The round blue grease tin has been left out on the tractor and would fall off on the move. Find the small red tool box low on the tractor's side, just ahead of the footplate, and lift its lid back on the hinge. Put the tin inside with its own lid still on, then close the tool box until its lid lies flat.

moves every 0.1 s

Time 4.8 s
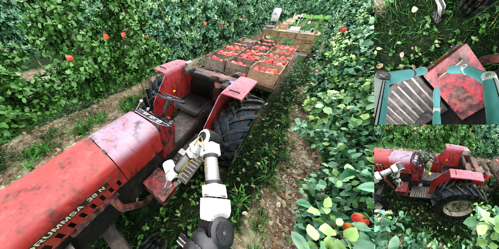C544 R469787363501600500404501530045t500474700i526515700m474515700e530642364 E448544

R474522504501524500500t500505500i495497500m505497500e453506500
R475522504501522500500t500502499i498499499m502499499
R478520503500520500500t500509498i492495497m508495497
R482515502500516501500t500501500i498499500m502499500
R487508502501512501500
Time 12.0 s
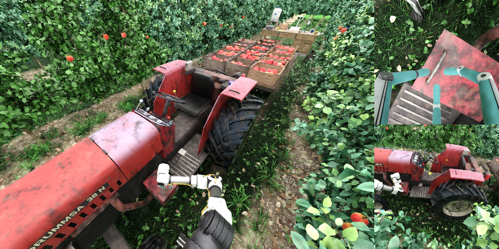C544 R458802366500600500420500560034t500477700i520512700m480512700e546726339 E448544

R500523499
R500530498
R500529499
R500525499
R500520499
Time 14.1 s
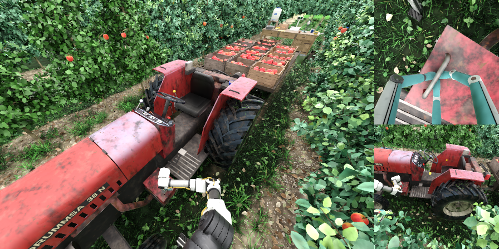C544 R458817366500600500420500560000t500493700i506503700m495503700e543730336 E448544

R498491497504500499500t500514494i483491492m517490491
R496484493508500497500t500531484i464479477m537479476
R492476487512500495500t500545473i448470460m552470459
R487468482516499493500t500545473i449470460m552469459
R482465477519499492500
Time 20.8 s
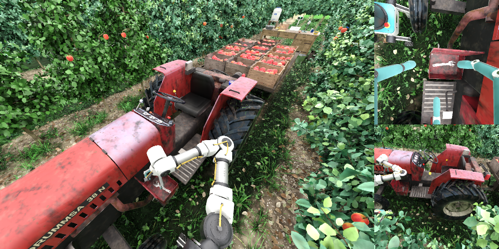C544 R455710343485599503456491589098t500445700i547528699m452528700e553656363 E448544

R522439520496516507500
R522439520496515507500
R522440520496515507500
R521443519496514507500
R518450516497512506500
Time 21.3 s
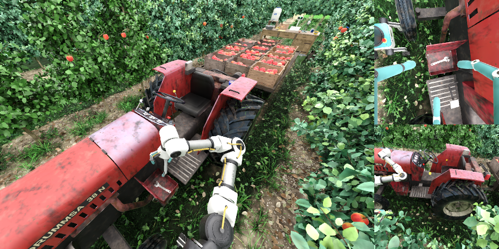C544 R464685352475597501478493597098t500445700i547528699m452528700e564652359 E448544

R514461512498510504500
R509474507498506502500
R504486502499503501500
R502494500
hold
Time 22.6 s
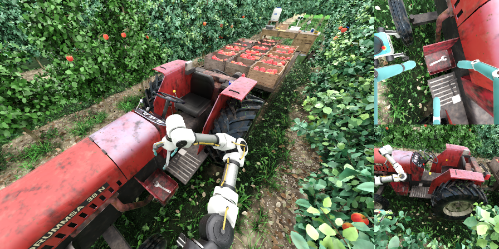C544 R467674355471596501487495599098t500445700i547528699m452528700e566651358 E448544

hold
R500496498
R501490498e502498500
R501480498e500493501
R501472497e497488502
R500467497e494485503
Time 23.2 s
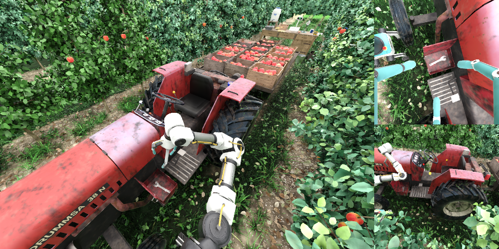C544 R465673357471596501487495599098t500445700i547528699m452528700e562654360 E448544

R499469498e495484502
R499472499e496485502
R500476499e498486501
R500480499e500488500
Re502493500
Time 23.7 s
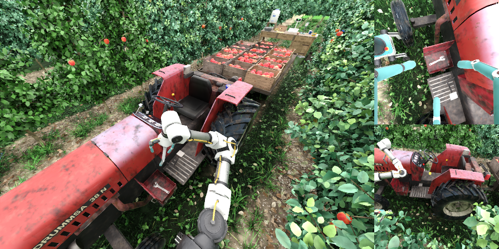C544 R462672360471596501487495599098t500445700i548528699m452528700e556657364 E448544

Re503498500
Re504502498
Re504502498
hold
hold
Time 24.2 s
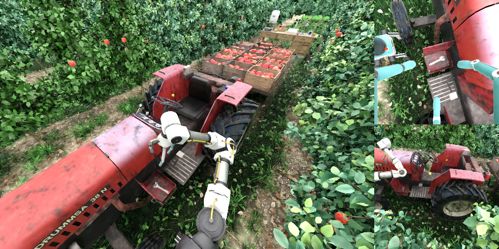C544 R461674360471596501487495599098t500445700i547528699m452528700e555659364 E448544

hold
B500499500
B499496500
B498491500
B497485500
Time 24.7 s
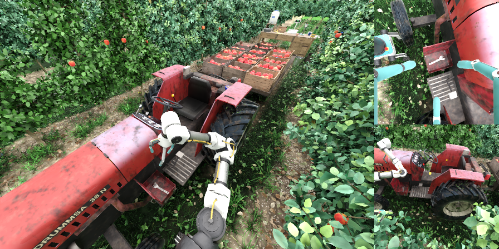C544 R462674361471596501487495599098t500445700i547528699m452528700e556659365 E448544

B497480500
B496476500
B495471500
B494467500
B493463500
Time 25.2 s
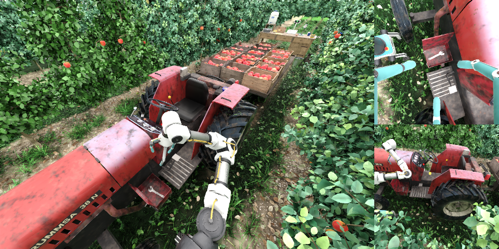C544 R462674362471596501487495599098t500445700i547528699m452528700e556659364 E448544

B492459500
B492455500
B492452500
B491448500
B490445500
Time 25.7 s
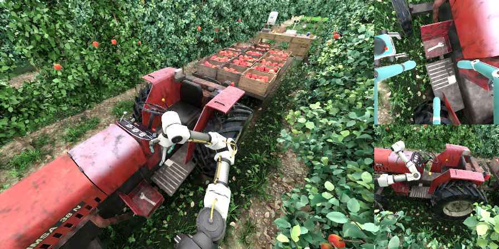C544 R462674361471596501487495599098t500445700i547528699m452528700e555659363 E448544

B489442500
B489440500
B489437501
B489436501
B488434500
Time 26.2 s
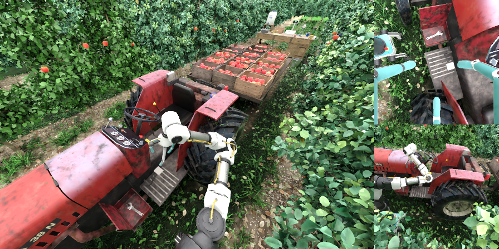C544 R462674361471596501487495599098t500445700i547528699m452528700e554659362 E448544

B487433500
B487432500
B488432500
B488431500
B488432500
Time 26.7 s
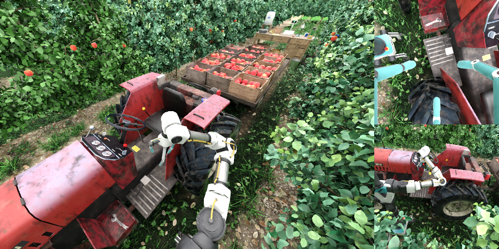C544 R462674361471596501487495599098t500445700i547528699m452528700e553659362 E448544

B488433500
B488434500
B488434500
B488436500
B489438500
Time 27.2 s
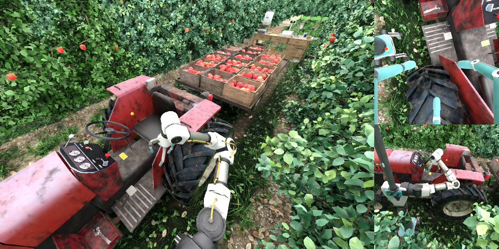C544 R461674360471596501487495599098t500445700i547528699m452528700e552659362 E448544

B489441500
B490444500
B490447500
B491450500
B492453500
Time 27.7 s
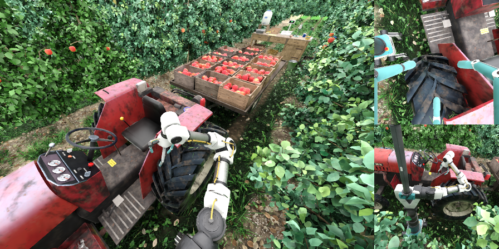C544 R461674360471596501487495599098t500445700i547528699m452528700e552659362 E448544

B492456500
B493460501
B494465501
B495470500
B495474500
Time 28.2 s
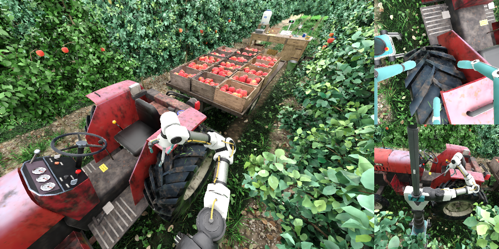C545 R460674359471596501487495599098t500445700i547528699m452528700e552659362 E448544

B496478500
B497483500
B498488500
B499493500
hold
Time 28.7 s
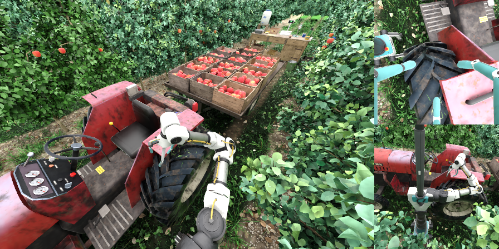C545 R460674359471596501487495599098t500445700i547528699m452528700e553659363 E448544

B500496500
B500489500
B500480500
B500472500
B499465500
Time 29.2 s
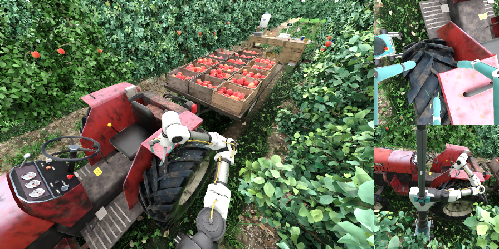C544 R462673362471596501487495599098t500445700i548528699m452528700e558659367 E448544

B499459499
B500454499
B501450500
B500446500
B500442500
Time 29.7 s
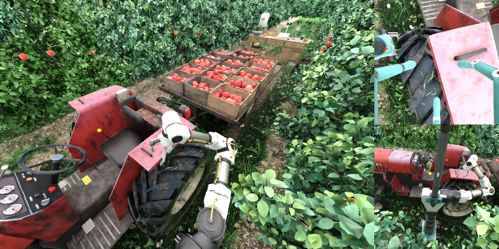C544 R462674362471596501487495599098t500445700i547528699m452528700e555659362 E448544

B500439500
B500437500
B500436499
B500436499
B500436500
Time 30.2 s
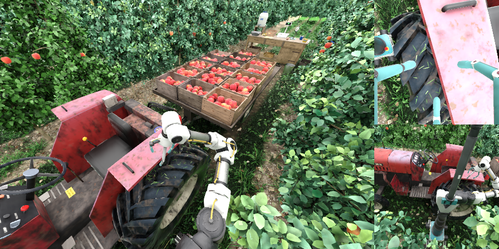C544 R462674361471596501487495599098t500445700i547528699m452528700e554659361 E448544

B500438500
B500440500
B500444500
B500448500
B500453499
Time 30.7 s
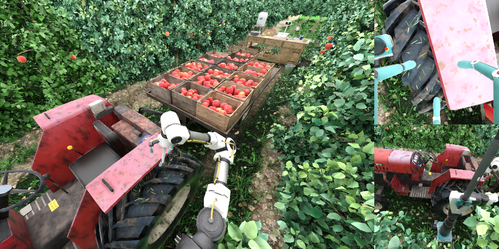C545 R461674360471596501487495599098t500445700i547528699m452528700e554659363 E448544

B500458499
B500465500
B500471500
B500478500
B500486500
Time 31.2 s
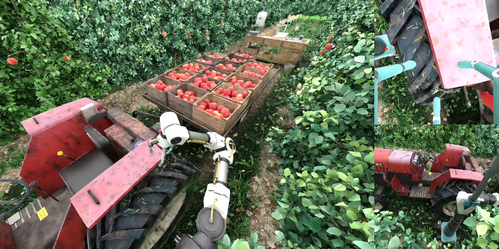C545 R460674359471596501487495599098t500445700i547528699m452528700e552659362 E448544

B500493500
hold
hold
hold
hold
